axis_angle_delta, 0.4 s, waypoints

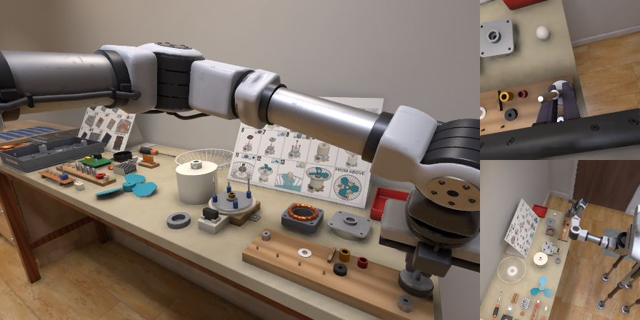R 720 -368 863, 50 0 -87, 0 -100 0, 9. Base. Camera 314 -320 1140, 79 52 -32, 54 -84 -3

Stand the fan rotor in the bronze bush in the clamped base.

position: 0.3 1.7 3.5; rotation: -0.26 -0.96 -0.03 0.5; gripper: 0.0
base: 0.0 0.0 0.0
